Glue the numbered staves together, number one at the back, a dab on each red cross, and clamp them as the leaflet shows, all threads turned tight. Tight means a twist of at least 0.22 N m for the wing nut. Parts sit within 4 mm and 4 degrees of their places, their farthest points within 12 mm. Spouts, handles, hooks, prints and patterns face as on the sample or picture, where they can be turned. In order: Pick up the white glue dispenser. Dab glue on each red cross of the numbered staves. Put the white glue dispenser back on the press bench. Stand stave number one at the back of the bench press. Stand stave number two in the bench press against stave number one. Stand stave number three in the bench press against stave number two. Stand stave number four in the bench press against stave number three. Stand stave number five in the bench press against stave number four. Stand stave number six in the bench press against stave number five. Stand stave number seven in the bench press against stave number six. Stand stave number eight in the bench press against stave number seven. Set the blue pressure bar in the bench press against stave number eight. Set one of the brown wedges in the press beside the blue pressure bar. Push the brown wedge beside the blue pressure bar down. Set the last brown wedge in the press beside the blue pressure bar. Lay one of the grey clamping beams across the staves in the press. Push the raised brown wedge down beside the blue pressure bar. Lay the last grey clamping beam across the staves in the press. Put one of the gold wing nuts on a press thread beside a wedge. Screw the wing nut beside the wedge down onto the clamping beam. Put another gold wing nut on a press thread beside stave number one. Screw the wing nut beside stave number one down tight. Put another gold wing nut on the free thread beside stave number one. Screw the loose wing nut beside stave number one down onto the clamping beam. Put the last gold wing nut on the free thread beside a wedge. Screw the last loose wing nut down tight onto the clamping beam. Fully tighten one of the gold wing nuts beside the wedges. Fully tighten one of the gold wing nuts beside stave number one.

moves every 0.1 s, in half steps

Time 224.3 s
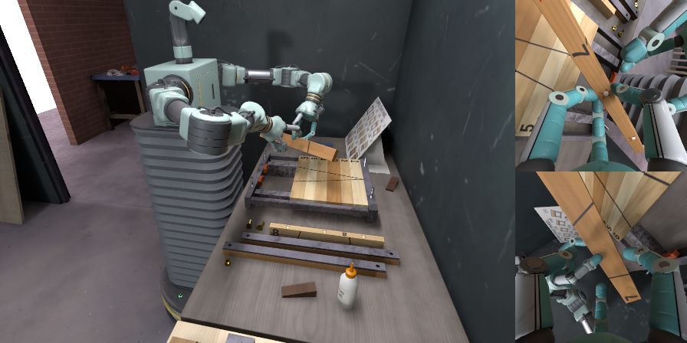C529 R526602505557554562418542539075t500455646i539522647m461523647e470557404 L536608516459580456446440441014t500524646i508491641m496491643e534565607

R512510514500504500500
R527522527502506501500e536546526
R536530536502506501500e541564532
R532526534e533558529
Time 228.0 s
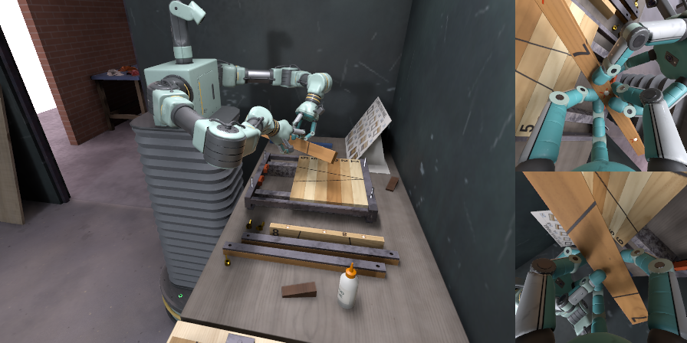C529 R534607512559554560419542542045t500471645i534520647m478506643e478568410 L536608516459580456446441441014t500524647i508492641m495492643e534565607

Lt500499500i500500501m501500500
Ri476481490m517506496 Lt500501500i501499500m499499500
Lt500503500i502499500m497499500
Ri473485490m514496494 Lt500503499i503499499m496499499
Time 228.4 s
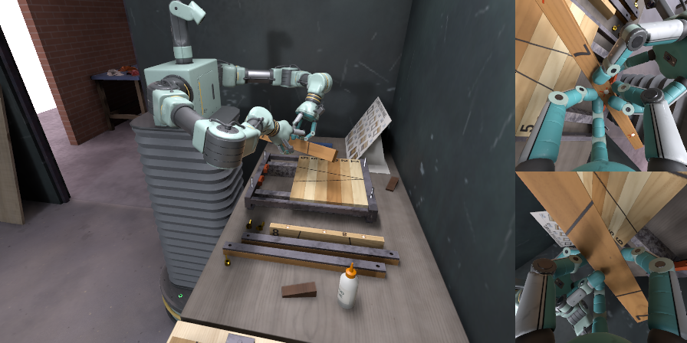C529 R533608511559554560419541542045t500472644i537520647m480509644e478568410 L536608516459580456446440441018t500527647i509491642m494490643e534565607

Lt500507499i510496502m487495501
Lt500504500i512496504m483494503
Ri472484490m513500495 Lt500501500i511496504m485496503
Ri473483490 Lt500498500i508497503
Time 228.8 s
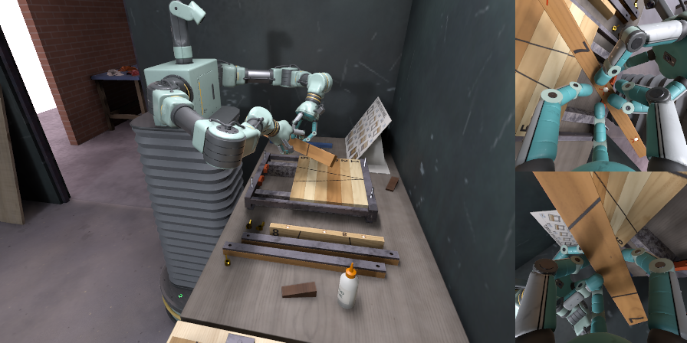C529 R533608511559554560419541542042t500475644i535521647m480503643e478568410 L536608516459580456446440441038t500532647i520487645m479486645e534565607

Rm514503496 Lm495499501
Ri473482490 L501492506i503499501
L506478512
Rm514503495 L513464519m499500500
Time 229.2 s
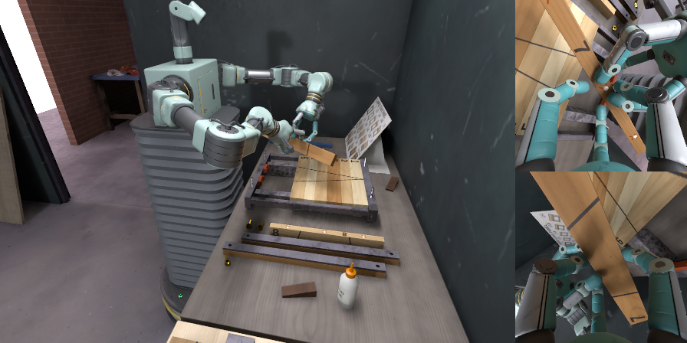C529 R534608511559554560419542542041t500475644i536520647m481504643e478568410 L537607517459580456446440441043t500530647i525485646m475485646e534564608

Rm514504495 L520452524i501500500
L522458548506496495500
L520472584517488487500
L518490617526480482500
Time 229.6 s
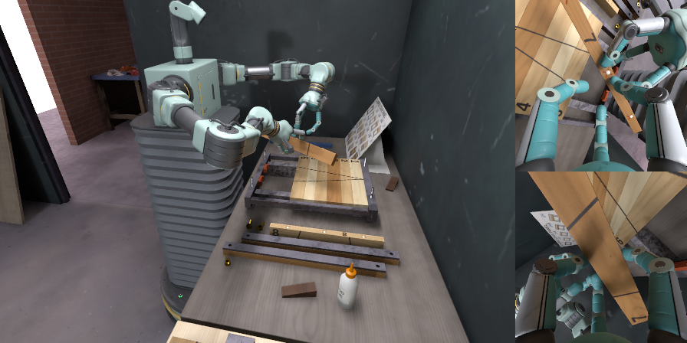C529 R534608511559554560419542542041t500475644i536520647m481504643e478568410 L541600525463583459446445437044t500530647i526485646m474485646e533558614

L518496632528476478500
R503488502503506510500t500506498i472483489m514505495 L517500633529476477500
R516472502510518527500 L518502632529474477500
R522468504515526541500 L517504629528474476500
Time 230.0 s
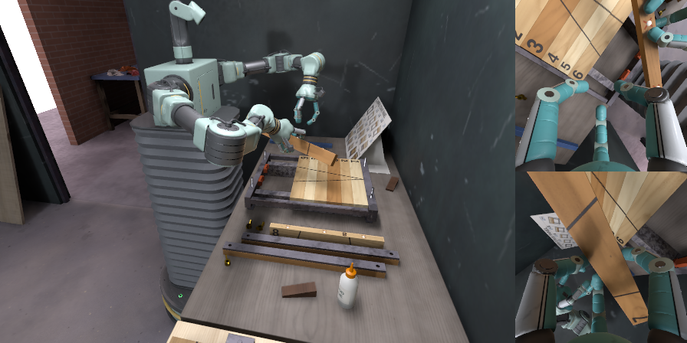C529 R535606512558556559419535546042t500475644i537520647m481505642e479566410 L545601551482594471451466420044t500530647i526485646m474485646e525551631

R520482507515532548500e536466526 L519508627526474474500
R509504509512534548500e536476529 L519512627526474474500
R496524509506534549500m514506496 L519516627524474473500
R480538507502534548500 L517522626523474472500
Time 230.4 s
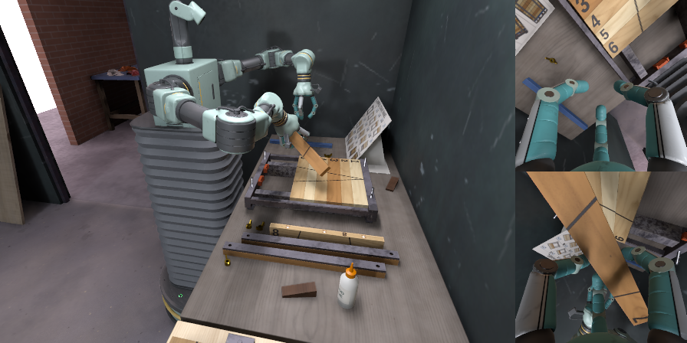C529 R537607513550569552424505565042t500475644i537519647m481505642e485561416 L550603575502599485462487408044t500530647i526485646m474485646e515548646

R464542506496534549500 L516526623521474471500
R455542504489532549500 L515530612520474473500
R456542503483530550500 L512532593516478477500
R469542502479528549500e548478560 L507526562512486484500
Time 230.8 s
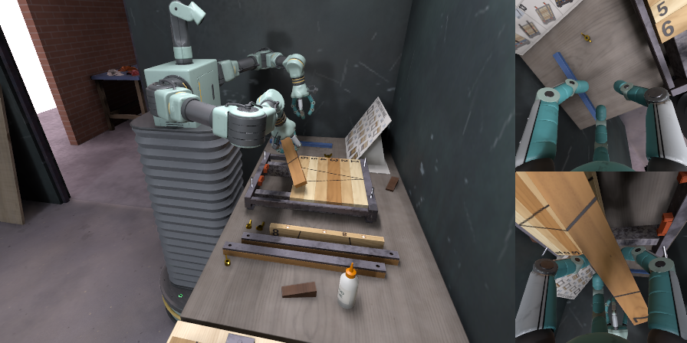C529 R530616514534586538441488580042t500475644i537519647m481505642e492560423 L553609598520598500477504403044t500530647i526485646m474485646e504550657

R484544501473526547500m515507496 L503512530
R494544501469524546500 L500502507502498497500
R499544502467520545500
R498540503468518541500
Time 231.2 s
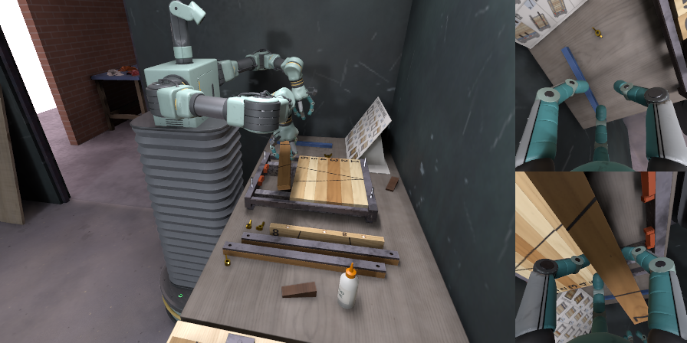C529 R528625513510598517459489591042t500475644i537520647m481505643e502557437 L554611602524597503480508402044t500530647i526485646m474485646e502551659

R498532503471514533500
R499540502479510522500
R498566499489504512500
R497570498
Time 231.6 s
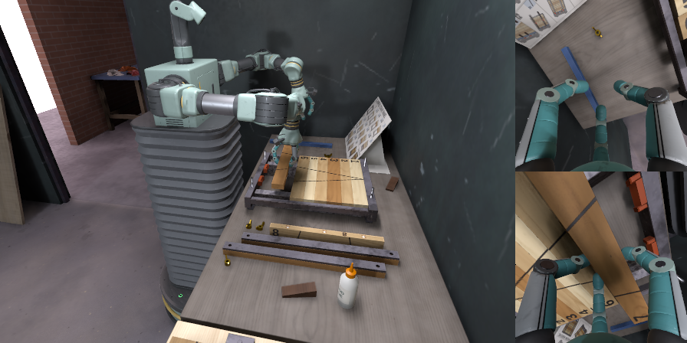C529 R527634514494600502467496594042t500475644i537520647m481505643e507559448 L554611602524597503480508402044t500530647i526485646m474485646e502551659

R495544496
hold
hold
hold
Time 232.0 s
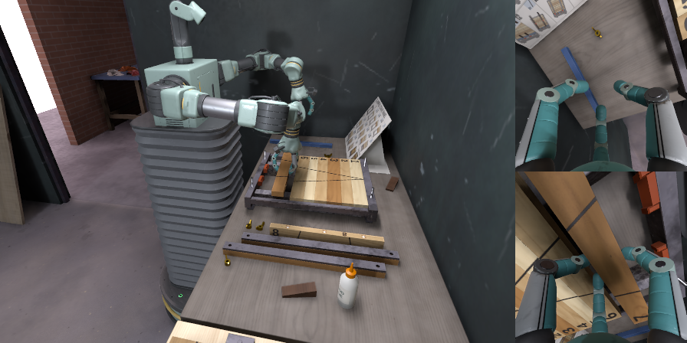C529 R527640513494600502467496594042t500475644i537520647m481505643e507563449 L554611602524597503480508402044t500530647i526485646m474485646e502551659

hold
R498496499
Rt500505498i471484489m515508495 L498496496
L496496495
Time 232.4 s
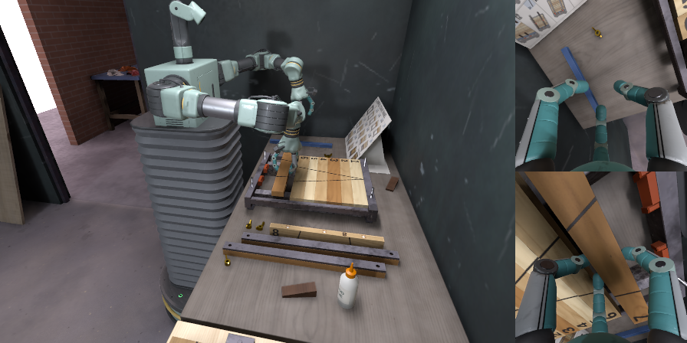C529 R527640514494600502467496594042t500475644i537520647m481506643e507563449 L554611602524597503480508402044t500530647i526485646m474485646e502551659

hold
L495496496
hold
hold
R496504499498502499500
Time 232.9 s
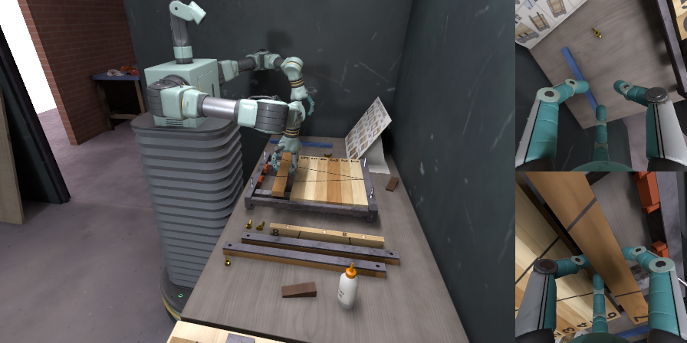C529 R527640514494600502467496594042t500475643i537520647m481506643e507563449 L554611601524597503480508402044t500530647i526485646m474485646e502551659

R496512499496504499500
R496520499
R497522500
R497520500
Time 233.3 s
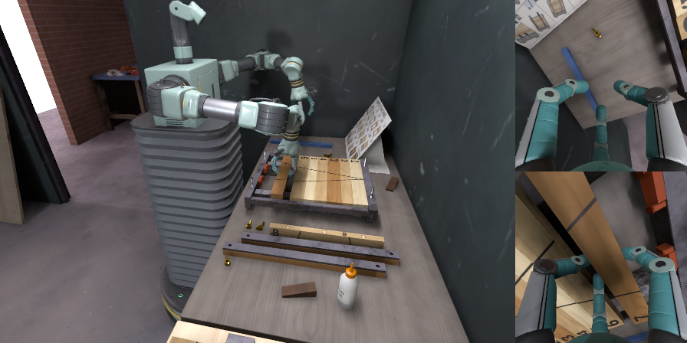C529 R527645514494600500468498595042t500475643i537520647m481506643e508565450 L554611601524597503480508402044t500530647i526485646m474485646e502551659

R498514499t500504499i470484489
hold
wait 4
R497496498
R495496496
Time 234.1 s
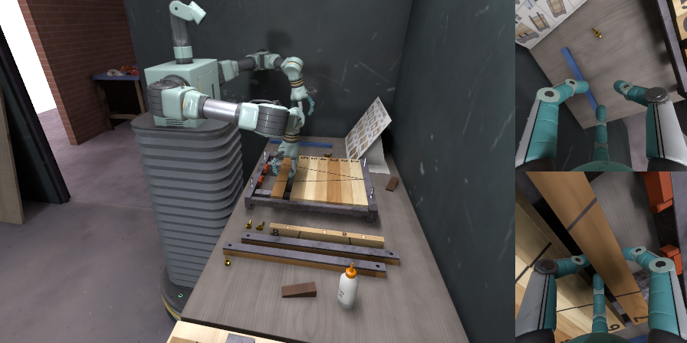C529 R527646514494600500469498595042t500475644i537520647m481506643e507567451 L554611601524597503480508402044t500530647i526485646m474485646e502551659

hold
hold
hold
Rt500503499i477488493m510503497
Rt500501499i492496498m504502499
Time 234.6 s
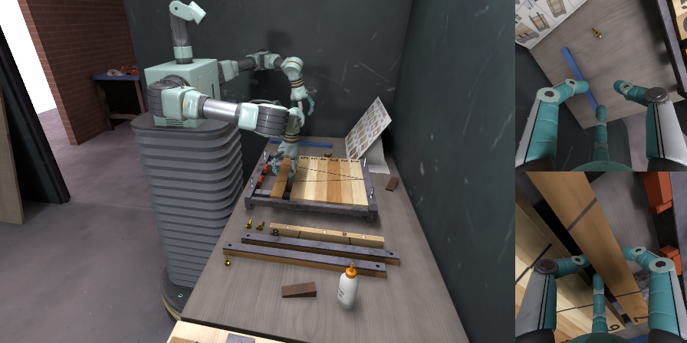C529 R527646513494600500469498595042t500475644i537520647m481506643e507567450 L554611601524597503480508402044t500530647i526485646m474485646e502551659

Rt500499500i501500500m499501500
Rt500498500i502501500m498502500
R497498498t500496500i502501500m497502500
Rt500495500i503501500m496503500
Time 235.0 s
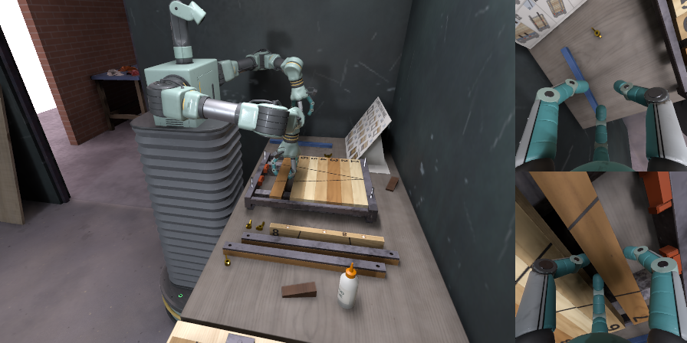C529 R527646514494600500469498595047t500473644i540522647m479507643e507566450 L554611601524597503480508402044t500530647i526485646m474485646e502551659

Rt500485502i509505500m483513503
Rt500485502i507504499m484513503
Rt500488502i502502499m487511503
Ri497499499m492507501
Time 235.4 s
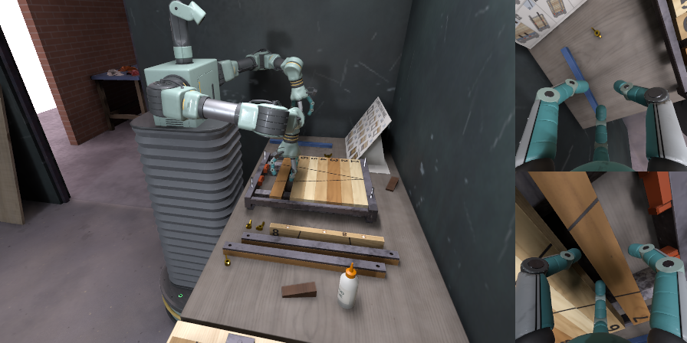C529 R527646513494600500468498595074t500457646i546526647m465519646e507567450 L554611601524597503480508402044t500530647i526485646m474485646e502551659

R498498499500500497500i494498500m494505501
R496494499497500488500t500499500i494497500m494504500
R493490500495500476500i496498500
R488486499495500469500m496502500
